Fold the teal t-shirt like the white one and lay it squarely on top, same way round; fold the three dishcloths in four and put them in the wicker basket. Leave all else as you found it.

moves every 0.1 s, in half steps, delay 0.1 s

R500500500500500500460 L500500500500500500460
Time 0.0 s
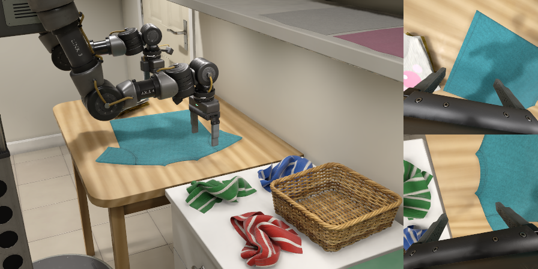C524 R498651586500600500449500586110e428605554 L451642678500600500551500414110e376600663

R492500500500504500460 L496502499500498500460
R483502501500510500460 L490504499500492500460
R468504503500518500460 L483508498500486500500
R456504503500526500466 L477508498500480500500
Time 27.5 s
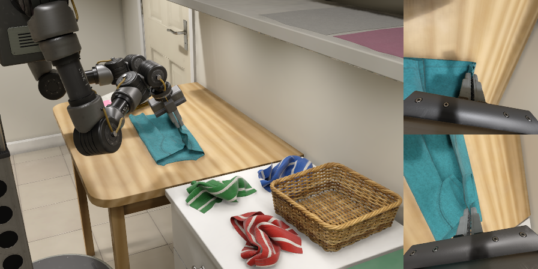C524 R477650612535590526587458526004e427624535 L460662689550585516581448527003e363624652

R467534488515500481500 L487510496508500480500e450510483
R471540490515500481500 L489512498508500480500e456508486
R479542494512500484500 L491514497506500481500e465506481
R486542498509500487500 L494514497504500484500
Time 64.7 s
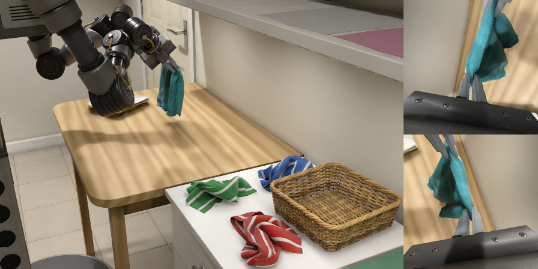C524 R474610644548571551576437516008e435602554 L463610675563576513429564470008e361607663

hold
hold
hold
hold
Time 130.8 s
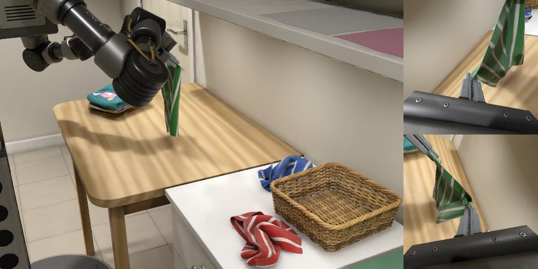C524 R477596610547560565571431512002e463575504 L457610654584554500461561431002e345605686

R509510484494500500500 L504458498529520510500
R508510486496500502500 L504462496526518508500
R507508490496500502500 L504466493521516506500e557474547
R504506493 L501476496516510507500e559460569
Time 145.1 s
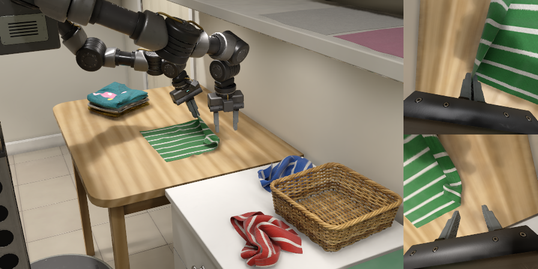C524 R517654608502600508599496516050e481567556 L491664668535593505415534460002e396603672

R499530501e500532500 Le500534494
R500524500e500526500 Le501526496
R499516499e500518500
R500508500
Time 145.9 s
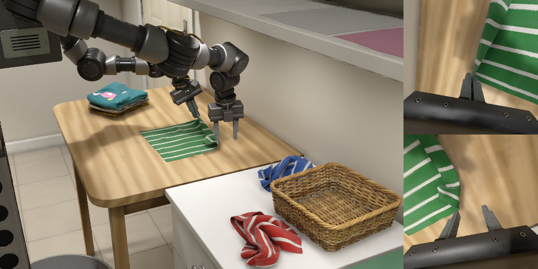C524 R517662609503600508599496516050e481574556 L491664668535593505415534460002e396611671

R496496502501514501500
R494494503503522503500
R493494504504530504500
R492494506504534504500
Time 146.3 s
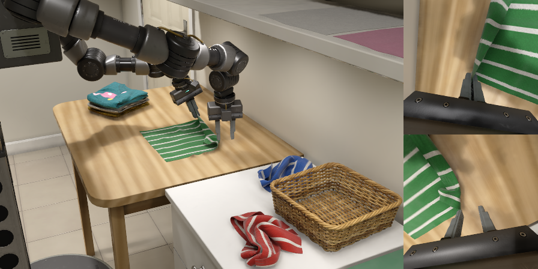C524 R516661609502600509600497506033e481575555 L491665668535593505415534460002e396611671

R490492507504536504500
R490492507504538504500
R490494507504538504500
R490494507504538504500
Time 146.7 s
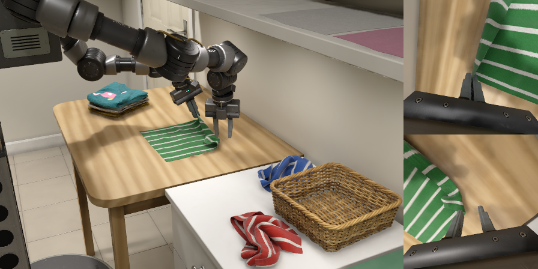C524 R514660611502599512598500480033e481577553 L491665668535593505415534460002e396611671

R490494507504536504500
R490494507506536505500
R490496507506538505500
R492496506504538504500
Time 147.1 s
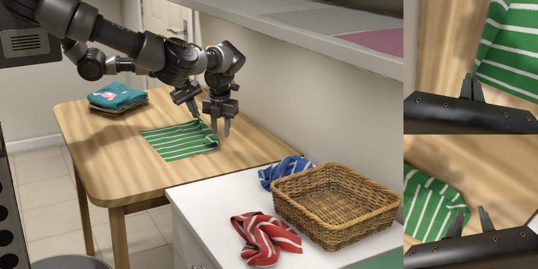C524 R512659612502599515589505456033e480579551 L491665668535593505415534460002e396611671

R492496506504538504500
R489496506503536506500
R490496507506536505500
R490498507504538504500
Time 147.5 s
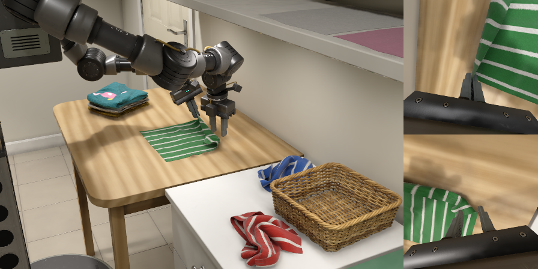C524 R510658613503598517575509434033e479581550 L491665668535593505415534460002e396611671

R492500506504538504500
R490500507503536506500e497506497
R490498507504536507500e500502497
R489500509503538508500e501500499
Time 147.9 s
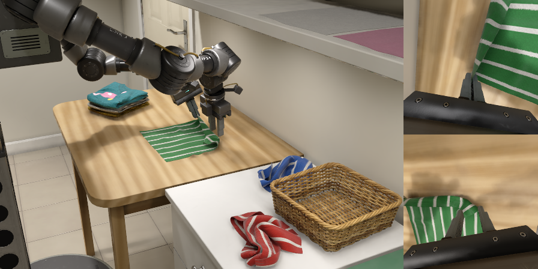C524 R509658615505598519555513417033e478584548 L491665668535593505415534460002e396611671

R489500509503538508500e501498499
R489500509503536508500
R488500508503536508500e500500500
R486502509503536508500
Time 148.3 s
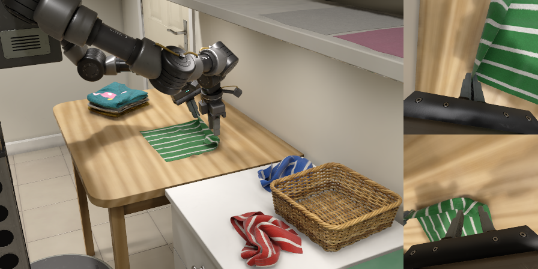C524 R506658616504598520531518407033e478584548 L491665668535593505415534460002e396612671

R488502510503538508500e497502500
R488502510503538508500e496504502
R488502508502536507500e497502500
R488502508503536508500e499502499
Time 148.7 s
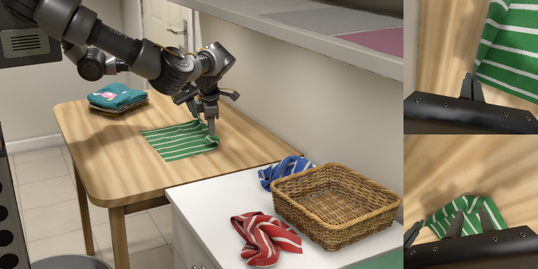C524 R504658618504598521504521402033e477584549 L491665668535593505415534460002e396611671

R489502506503536508500e499504499
R492504506503538508500
R492504506503538508500
R492504506503538508500
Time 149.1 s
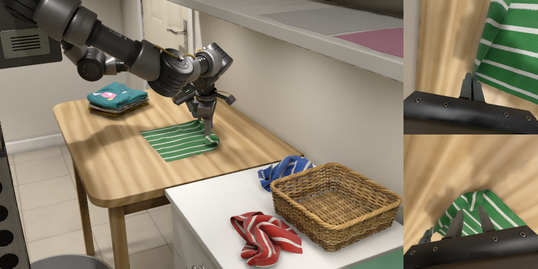C524 R502659620504597522478523405033e477585548 L491665668535593505415534460002e396612671

R493504504502536507500
R496506502502536507500
R499508501502534507500
R499514501497524506500
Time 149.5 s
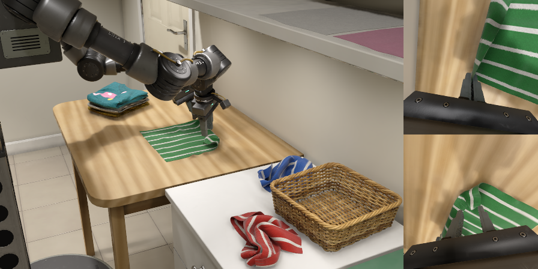C524 R501660620505597523454522414033e475588549 L491665668535593505415534460002e396612671

R499524501490512505500
R500532500486506503500
R500536500486504503500
R500532500490504502500
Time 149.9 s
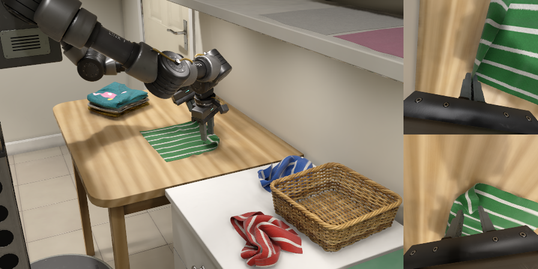C524 R501665620503599516445515418033e474588554 L491665668535593505415534460002e396612671

R499526499493504502500
R501514499
hold
R500500500
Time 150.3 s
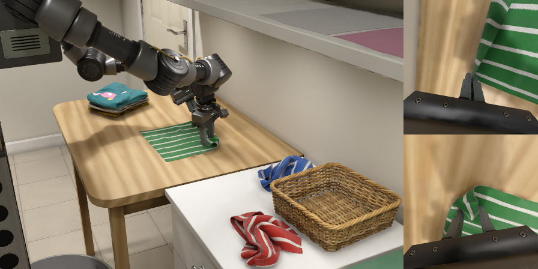C524 R501670620502599512443511418033e473588559 L491665668535593505415534460002e396612671

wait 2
R500500500500500500490
R500500500500500500490
R500498500500500500490
R500498500500500500492
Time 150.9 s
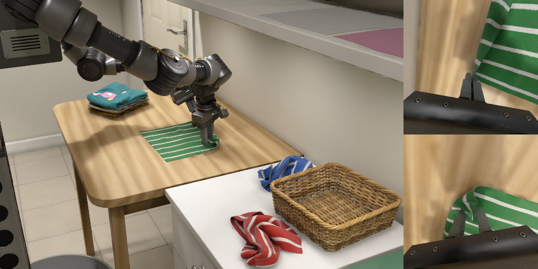C524 R501670620502599512443511418023e473588559 L491665668535593505415534460002e396612671

hold
hold
hold
hold
hold
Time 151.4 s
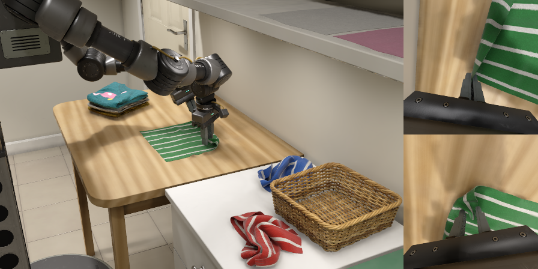C524 R501670620502599512443511418017e473588559 L491665668535593505415534460002e396612671

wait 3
R500500500500500500492
R500500500500500500492
R499500501500500500492
R499500501500500500493
hold
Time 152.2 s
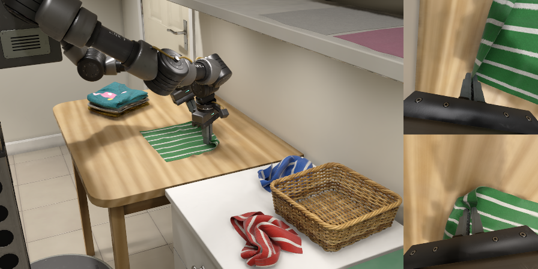C524 R501670620502599512443511418005e473588559 L491665668535593505415534460002e396612671

R499500499500500500495
hold
hold
hold
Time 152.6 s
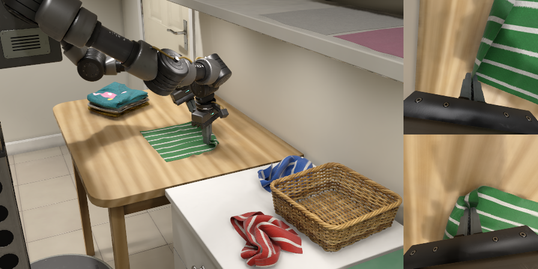C524 R501670620502599512443511418002e473588559 L491665668535593505415534460002e396612671

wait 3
R500492500503496497500 L496492499
R499482499505492494500 L491482497501500499500
R496470493508486491500 L487470493503500497500
R493462490510482490500 L481462491506498497500
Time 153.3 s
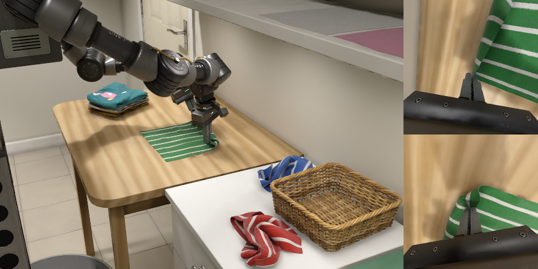C524 R501668620504599514446513417002e473588556 L491663668536593505415535460002e395612671

R490458490514478488500 L477458490506498497500
R487458491514478488500 L474460490506500497500
R485464489515476487500 L473464488506500497500
R483468489514476485500 L471472487505500494500
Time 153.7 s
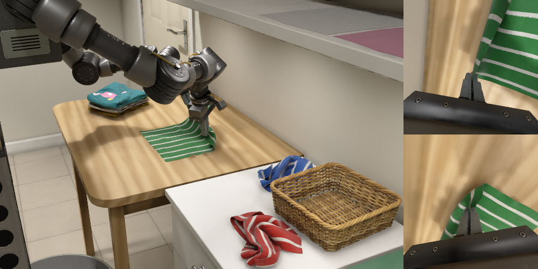C524 R499660618509597522459524412002e474590545 L486655666538592509416538460002e391615670

R481478488512476487500 L471482487505498494500
R478486488510476490500 L470490486504498493500
R477492487504476493500 L467494486503500491500
R473496485501476496500 L464498483501502490500
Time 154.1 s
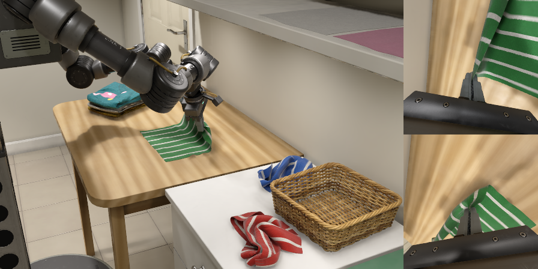C524 R495655616513594532476535409002e473592534 L481651664542590512419543461002e385618670

R468496484498474496500 L461500483501502490500
R465496481498474496500e503492476 L460500482500500489500
R464496480498476496500e508484474 L460498482501500487500
R464498480498476496500e508486474 L458498480501500487500
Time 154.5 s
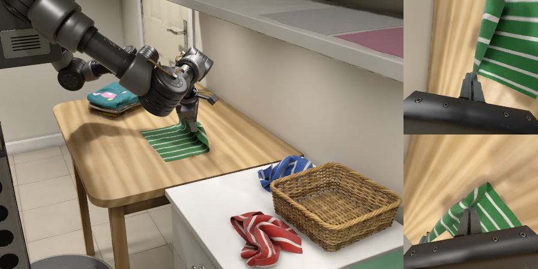C524 R489654613511593534494535407002e473591529 L473651660548587513422549462002e376621675

R463498482498476496500 L460500482500502489500
R463500482497476497500 L460500482500502489500
R465500481497478497500e504490484 L463500482501502490500
R467502483496480496500e509482487 L465502484501500490500
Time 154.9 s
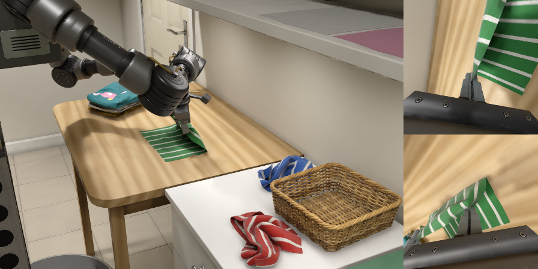C524 R482654609508593535510534406002e474590524 L465650656556582513426556462002e368620686

R471504484494482495500e508486494 L468506484503500491500
R470508486494486495500 L468512484504500493500
R471514487493488493500 L468518484504500493500
R470520486493488493500 L467524483503500494500
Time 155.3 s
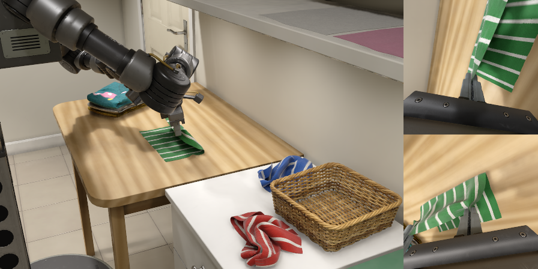C524 R476655606507594532523530407002e475587522 L458651653561578515430561463002e373611703

R473524485493488493500 L468530484504500496500
R474526487493488493500 L467536483504500496500
R473528488493488493500 L470538486505500494500
R473532488493488493500 L468542487505500494500
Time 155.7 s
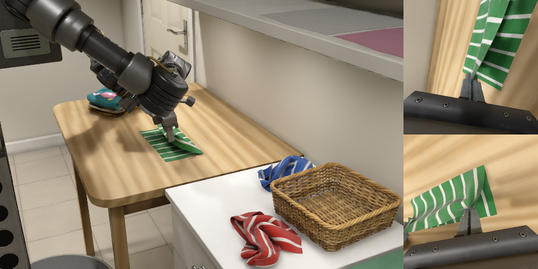C524 R470659603509596528531524408002e473590523 L452656650564575517433566464002e390595711

R476534488493488493500 L471542490506500497500
R478532488496490493500 L474540492506500497500
R483526492497492494500 L479534494
R486518495496494496500 L486524495503500497500
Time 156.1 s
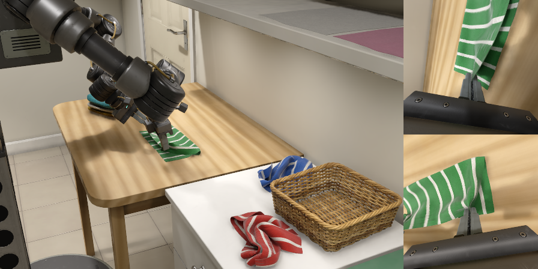C524 R465666601512596525540518410002e470593523 L447664648567572520436569466002e405587704

R494510497 L491514497
R497504500
hold
hold
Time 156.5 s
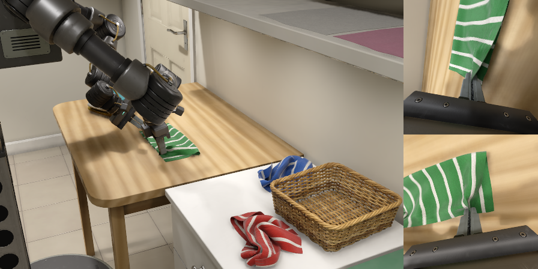C524 R463668600513596523542516411002e469595524 L445668648568571520437570467002e408586700

hold
hold
R504500493500500500540
R508498488500500500540
R512498484500500500540
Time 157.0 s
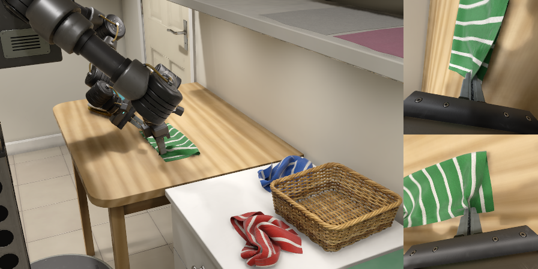C524 R464668600513596523542516411002e469595523 L445668648568571520437570467002e408587700

R511498485500500500540
R508498488500500500540 L500500500501500499500
R501498496500500500531
hold
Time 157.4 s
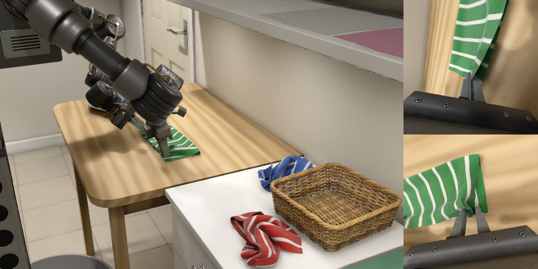C524 R465668597513596523542516411028e470594520 L445668647568570520437570467002e409586700

R500500500
hold
hold
hold
R499496501
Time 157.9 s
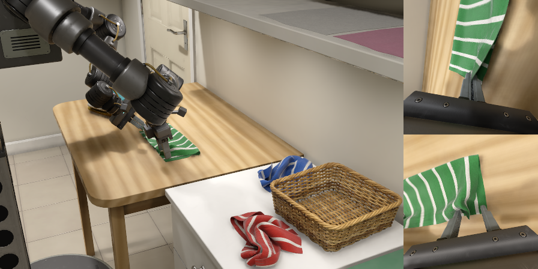C524 R466668597513596523542516411045e470594520 L445668647568570521437571468002e409586700

R497490503
R496484504
R495484506
R492486509e510492512
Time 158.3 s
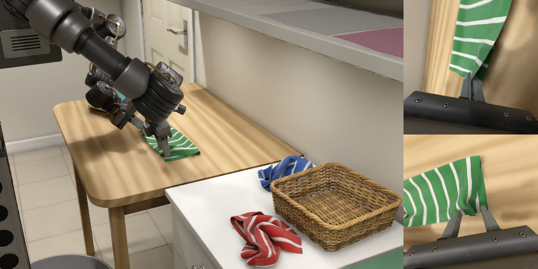C524 R465666597513596523542516411045e470593521 L445668647568570521437571468002e409586700

R491490513e513488518
R491494516e513488521
R491496519e512490525
R491500519500500500500e506496522
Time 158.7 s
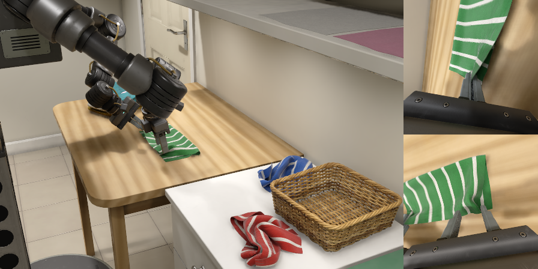C524 R463664600513596523542516411045e472591525 L445668647568570521437571468002e409586700

R492502517
R495508514 L500502500
R495512512 L500504500
R495518509 L500506500
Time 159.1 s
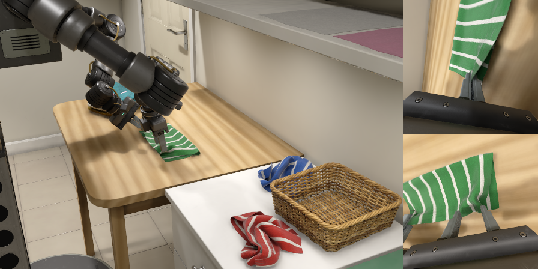C524 R462665603513596523542516411045e473591529 L445668647568570521437571468002e409586700

R496520507 L500506500
R497520506 L500506500
R499516501 L500506500
R500508500
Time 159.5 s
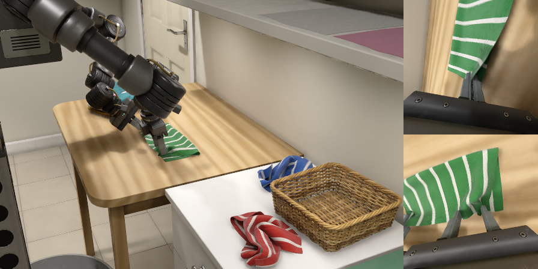C524 R461669605513596523542516411045e471593530 L445669648568570521437571468002e409587699

hold
hold
R503502494
R504502490
R508502483
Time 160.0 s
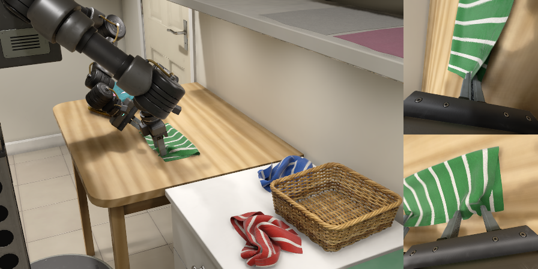C524 R461669605513596523542516411045e471594529 L445669648568570521438571468002e409587699

R512500478
R513500474
R515500473
R514500470
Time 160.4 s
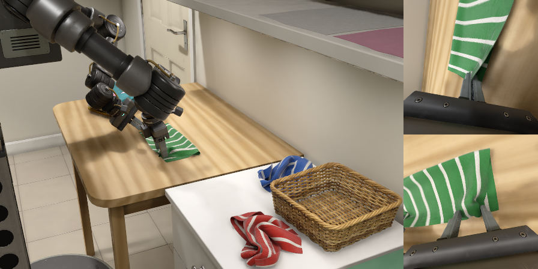C524 R463669601513596523542516411045e471593525 L445669648568570521437571468002e409587699

R516498468
R512498476
R508496483
R504492493
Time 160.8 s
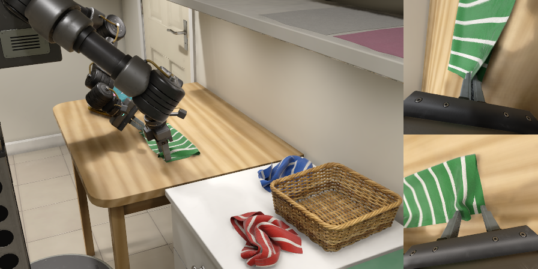C524 R466669595513596523542516411045e471591518 L445669647568570521437571468002e409587699

R504484498
R504476501
R506470503
R507468504
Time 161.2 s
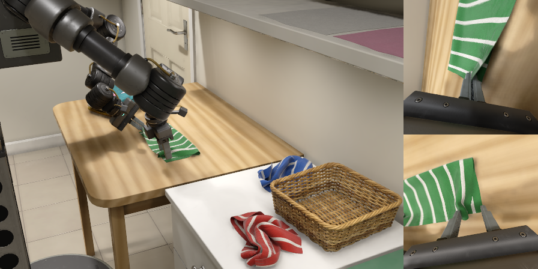C524 R466666594513596523542516411045e472589518 L445669648568570521437571468002e409587699

R507466504
R507468504
R506476503e519476509
R503486503
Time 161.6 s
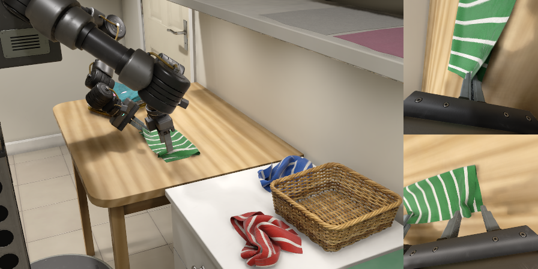C524 R468659594513596523542516411045e475586519 L445669648568570521437571468002e409587699

hold
hold
hold
L500500500499500501523
